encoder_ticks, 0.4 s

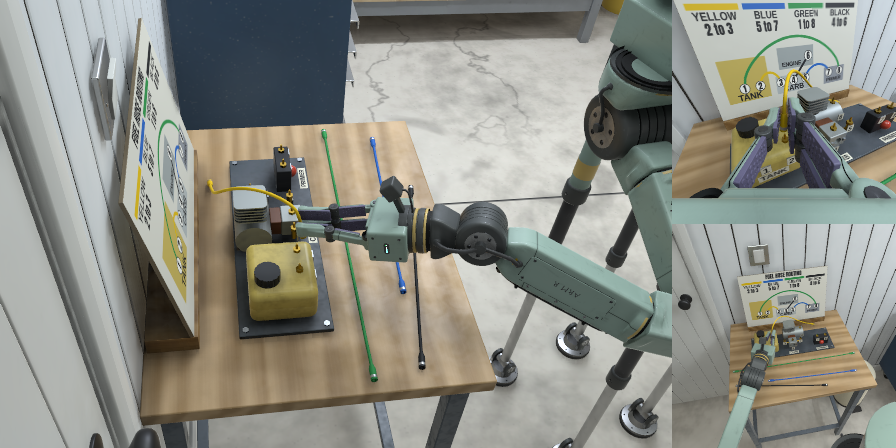R joints -80 71 83 128 117 29 -11, 777 -43 128, 77 -60 -19, -63 -78 -7, 9. Torso joints 590. Base. Camera 1091 602 845, -34 -62 -70, -90 44 5
1143,2854,2988,3508,3375,2383,1918,9,590,0,0,2048

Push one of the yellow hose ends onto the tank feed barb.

1153,2607,2976,3570,3693,2479,1782,0,590,0,0,2048
